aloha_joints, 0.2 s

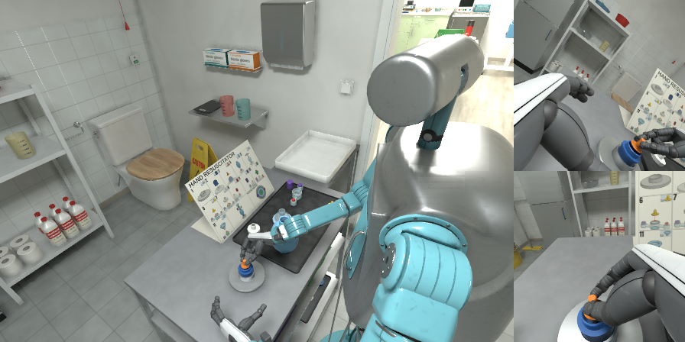R joints 13 13 -43 84 -15 -30 99, 480 -16 91, 29 69 -67, 92 -38 0, 0, tips 16 36 124, 16 59 125, 7 44 65. L joints 13 41 -56 75 24 31 97, 421 152 122, 19 -97 -17, -98 -19 0, 96, tips 15 25 115, 21 -119 116, 4 -120 117. Torso joints 423. Base. Camera 147 556 936, 34 -75 -57, -93 -37 -7
[0.234, 0.721, -0.979, 1.317, 0.424, 0.536, 1.691, 1.00, 0.015, 0.025, 0.115, 0.021, -0.119, 0.116, 0.004, -0.120, 0.117, 0.224, 0.226, -0.755, 1.468, -0.270, -0.529, 1.736, 0.00, 0.016, 0.036, 0.124, 0.016, 0.059, 0.125, 0.007, 0.044, 0.065, 0.423, 0.000, 0.000, 0.000]

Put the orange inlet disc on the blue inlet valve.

[0.234, 0.721, -0.979, 1.317, 0.424, 0.535, 1.691, 1.00, 0.016, 0.025, 0.115, 0.021, -0.119, 0.116, 0.004, -0.119, 0.117, 0.218, 0.213, -0.747, 1.440, -0.288, -0.505, 1.741, 0.00, 0.016, 0.042, 0.123, 0.017, 0.054, 0.124, 0.007, 0.044, 0.065, 0.423, 0.000, 0.000, 0.000]
